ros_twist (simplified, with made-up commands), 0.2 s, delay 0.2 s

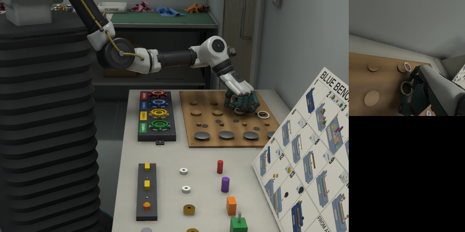R 489 -468 5, 0 0 -100, 38 -92 0, 23, tips 17 20 107, 17 73 108, 6 44 75, -10 41 66, -21 39 60. Base. Camera -411 -1452 551, 50 77 -39, 84 -54 2

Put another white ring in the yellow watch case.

twist: {linear: {x: -0.003, y: 0.003, z: 0.000}, angular: {x: 0.01, y: 0.01, z: -0.05}}
gripper: {position: 0.015}
thumb: {thumb_x: 0.000, thumb_y: 0.015, thumb_z: -0.003}
index: {index_x: 0.000, index_y: -0.013, index_z: 0.000}
middle: {middle_x: 0.000, middle_y: 0.000, middle_z: 0.000}
ring: {ring_x: 0.000, ring_y: 0.000, ring_z: 0.000}
little: {little_x: 0.000, little_y: 0.000, little_z: 0.000}
cmd_vel: {linear: {x: 0.000, y: 0.000}, angular: {z: 0.00}}
